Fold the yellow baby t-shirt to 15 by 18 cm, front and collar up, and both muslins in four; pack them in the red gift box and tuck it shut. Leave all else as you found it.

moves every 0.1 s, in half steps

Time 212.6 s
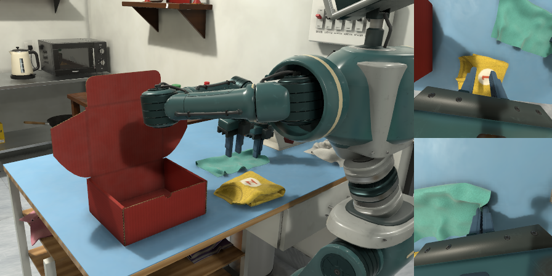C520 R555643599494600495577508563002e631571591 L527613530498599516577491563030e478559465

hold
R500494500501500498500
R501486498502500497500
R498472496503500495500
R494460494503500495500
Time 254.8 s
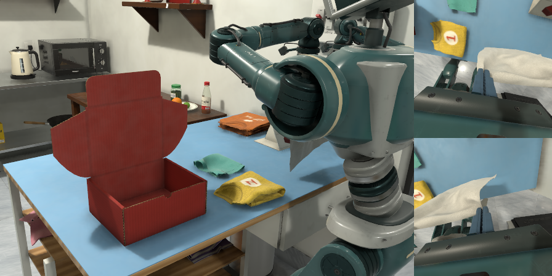C520 R620572580503600496576500565002e687546580 L581572548500600500579500561002e516528511

hold
hold
hold
hold
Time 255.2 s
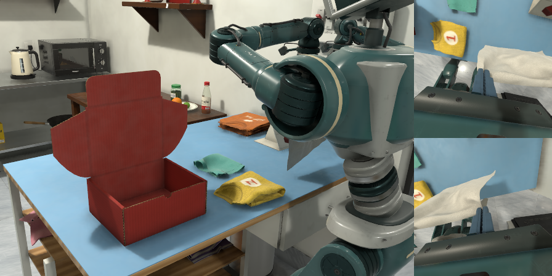C520 R620572580503600496576500565002e687546580 L581572548500600500579500561002e516528511

hold
hold
hold
hold
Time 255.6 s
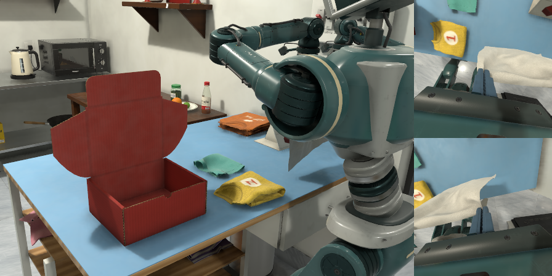C520 R620572580503600496576500565002e687546580 L581572548500600500579500561002e516528511

hold
R499502497497500498500 L498502499
R498504496493500496500 L497502498
R494504494490500493500 L493504496
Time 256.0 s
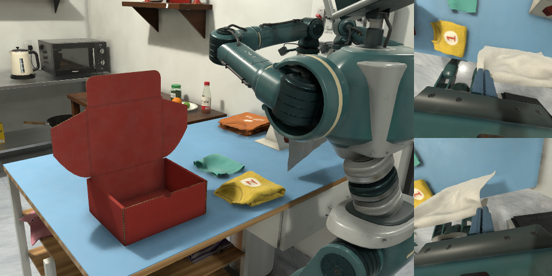C520 R620572580505600494576500565002e686546580 L580572547500600500579500561002e515528511

R493504493488500489500e478494514 L492504494e494502498
R493506493486500488500e480488513 L492504494e491504496
R491506492485500490500e482486512 L491506492500498500500e492500494
R493506493485500490500e483488511 L493506493e492500494
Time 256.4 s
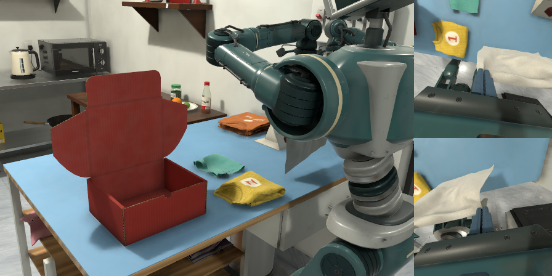C520 R618573578512598485576501565002e681544583 L579573546500600500579500561002e513529510

R493504493487500491500e482488509 L492504494e491504496
R493504493488500489500e481490511 L492504494
R493506493488500489500e482488509 L493504493
R494506491485500490500e483486508 L493506493
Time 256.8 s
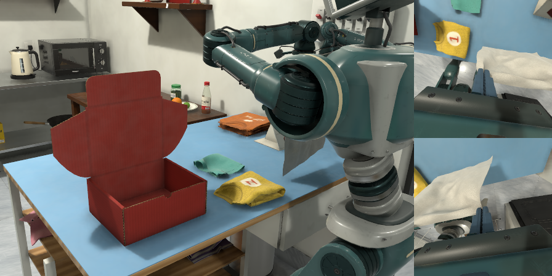C520 R616575576520594473576502565002e677541586 L577574545500600500579500561002e511530509

R493504493487500491500e482492509 L493504493
R494502494490500493500e483496508 L493504496
R496504495492500494500e487496506 L495504497
Re494492501
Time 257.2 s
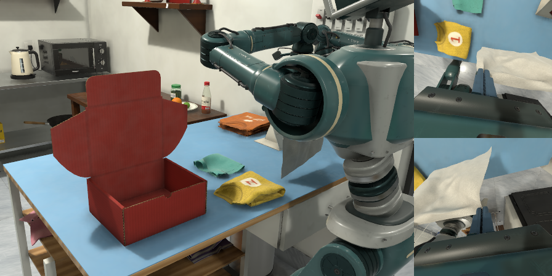C520 R615575575525590466576503564002e674540587 L575575544500600500579500561002e510530508

hold
R500498500500500500500
hold
R500500500
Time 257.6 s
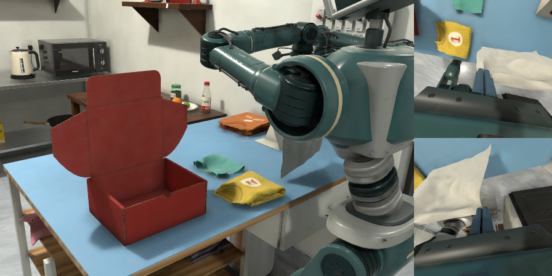C520 R615575575526590465577503564002e674539587 L575575543500600500579500561002e510530508

hold
hold
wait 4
R493502507 L493502507
R487504516500498500500 L486504514
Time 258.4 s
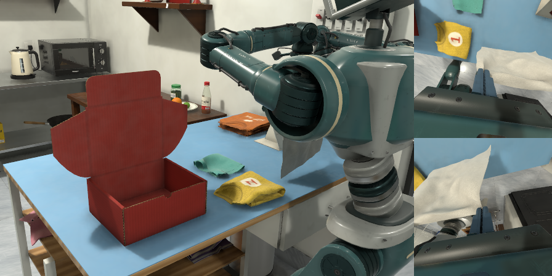C520 R615575576526590465577503564002e673539587 L575575544500600500579500561002e509530508

R480508523 L480508523
R476512529 L476512529
R476516529 L475516531
R476520529502500501500e478488507 L476518529
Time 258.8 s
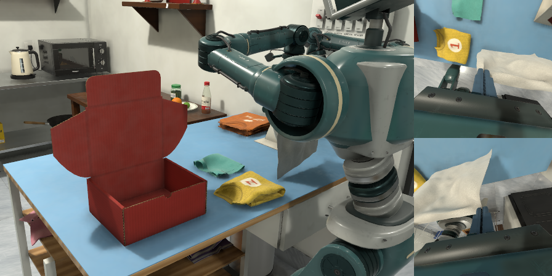C520 R610578582526590465576503565002e668540590 L570578550500600500579500561002e508533507

R477522528 L478522526
R478524526503500502500 L478526526500500500500
R479530524503500502500 L479528524
R479530524503500502500 L479530524
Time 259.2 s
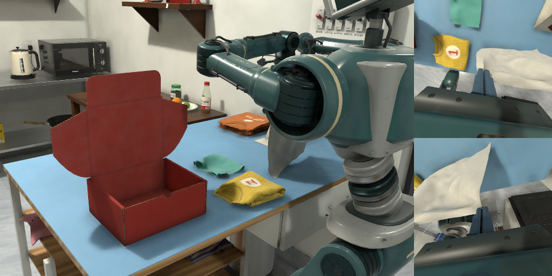C520 R605583587526590466576503565002e664539591 L566583555500600500579500561002e507536508

R480530523503500502500 L480530523
R480532523505500503500 L479530524
R480532523505500503500 L479530524500500500500
R480532523505500503500 L482532524
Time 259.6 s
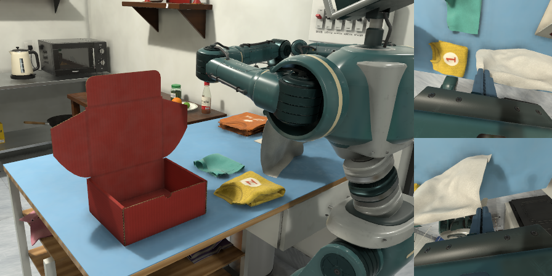C520 R601590592524592468576503565002e660541593 L561590560500600500579500561002e507540508

R483532522505500503500 L483532522
R484532521504500505500 L484534521
R485534519504500505500 L483534518e500508500
R486536517507500504500 L486534514e500508500
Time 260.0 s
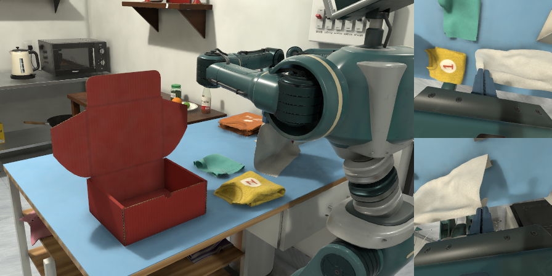C520 R597598597521594472576503565002e657544593 L557598566500600500579500561002e508543509

R486536514508500506500 L487536516
R487538513508500506500 L490538515
R491540511508500506500e500504500 L491540511
R493538510507500507500 L492540509
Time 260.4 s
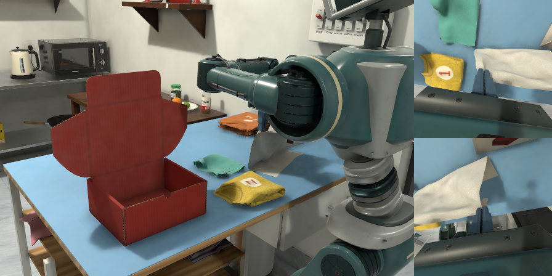C520 R594605600518596477576502565002e656546594 L554605569500600500579500561002e508548509

R494532508506500506500 L493532507
R497524505505500503500 L497522505
R498512503 L499512502
hold
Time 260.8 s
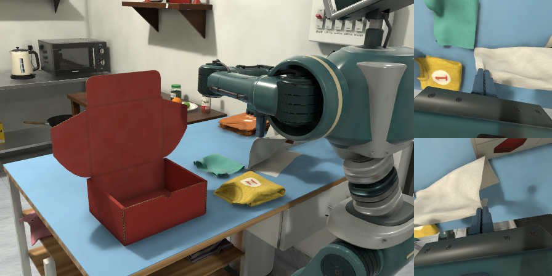C520 R593612602515597481576502565002e656547594 L553612570500600500579500561002e509551509

hold
hold
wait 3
R505490496 L503490499
R510480492500502500500 L506476499
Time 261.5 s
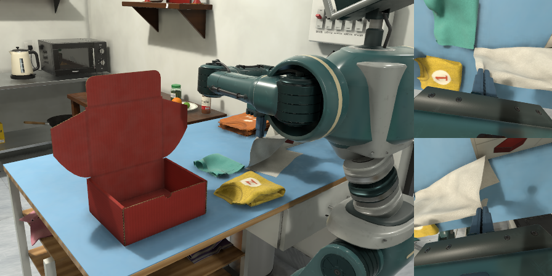C520 R593612602515597481576502565002e657547594 L553612570500600500579500561002e509550509

R515468488502504501500 L511462495
R519460486 L516454491
R521460483500502500500 L517450489
R522462481502504501500 L518452488
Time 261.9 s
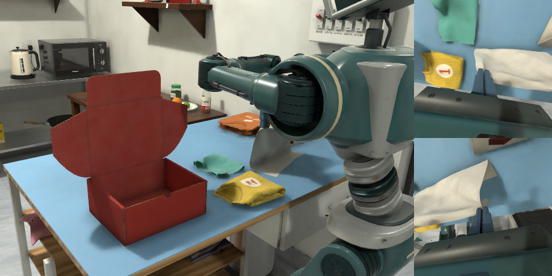C520 R597603598514597481577501564002e662545592 L556601568500600500579500561002e509546509

R524466478503504499500 L520454487500502500500
R525466476503504499500 L522454486
R528468473502502501500 L524456482500502500500
R529470471503502502500 L524458478e504472501
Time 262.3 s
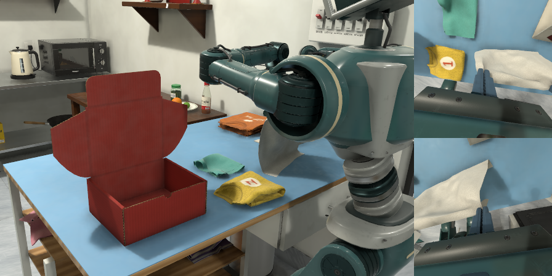C520 R603596593512598483579501562002e670543589 L561591565500600500580500560002e510541510

R532472471503502502500 L527460477500502500500e506474502
R533474469502502501500 L528460476498504499500e508478503
R531476468502502501500 L529464474498504499500e506476499
R531478468502502501500 L529468474e506478499
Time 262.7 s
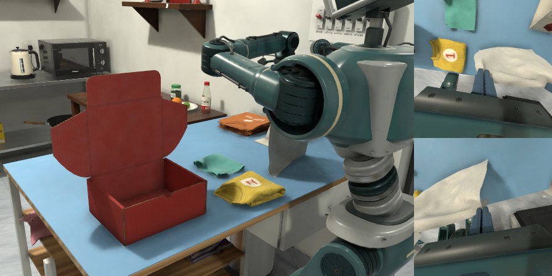C520 R610590586511598485580500560002e678542585 L567582559500600500581500558002e511535510

R532480466 L530470472500502500500e509486504
R533482464500502500500 L529472471500504500500e509488504
R534484463 L530476469500504500500e509484501
R532486463 L530478469
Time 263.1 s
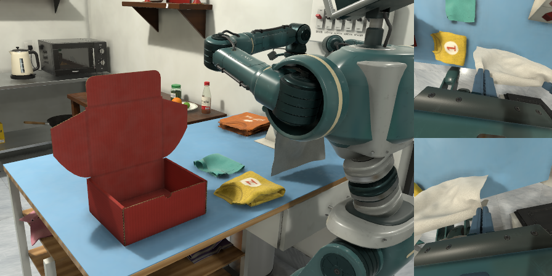C520 R617586578510599486580500559002e686542580 L574576553500600500583500556002e512531510

R527490470 L527484474500502500500
R520494477 L519490482
R509496489 L508496491
hold
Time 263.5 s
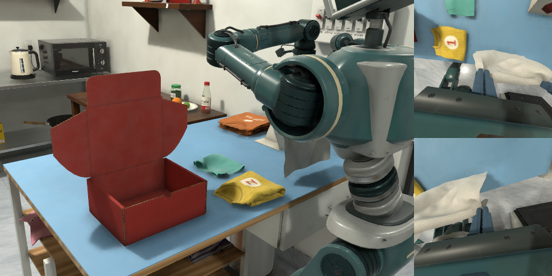C520 R622584573510599486580500559002e690543577 L578573549500600500583500556002e514530510

R500500500 L500500500
hold
hold
hold
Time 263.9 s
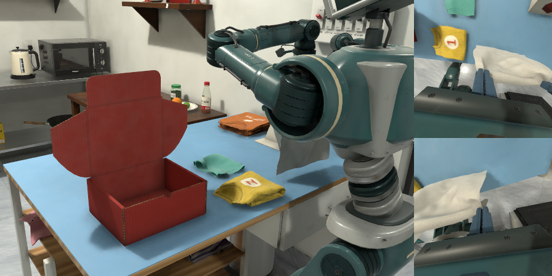C520 R622584573510598486580501559002e690543577 L578573548500600500583500556002e514530510

hold
hold
hold
hold
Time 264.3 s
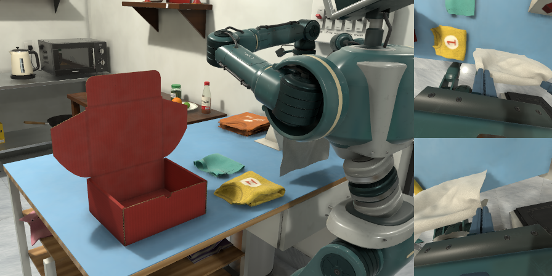C520 R622584573510598486580501559002e690543577 L578573549500600500583500556002e514530510

hold
hold
hold
hold
